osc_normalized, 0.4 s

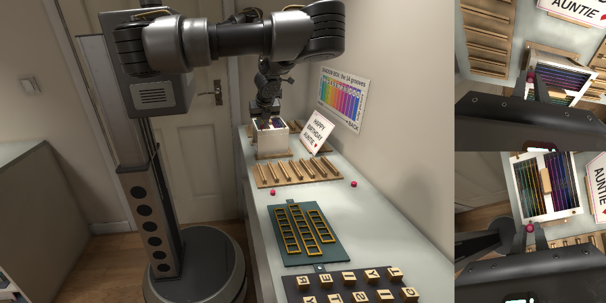R 391 53 164, 0 46 -89, 100 1 0, 17. L 475 218 159, -1 -1 -100, 1 -100 1, 17. Base. Camera 235 -813 515, 0 88 -47, 100 -5 -8

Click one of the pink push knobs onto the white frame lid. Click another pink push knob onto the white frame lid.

[-0.002, 0.034, -0.014, 0.000, 0.000, 0.000, 0.99, 0.000, 0.000, 0.000, 0.000, 0.000, 0.000, 1.00, 0.000, 0.000, 0.000]
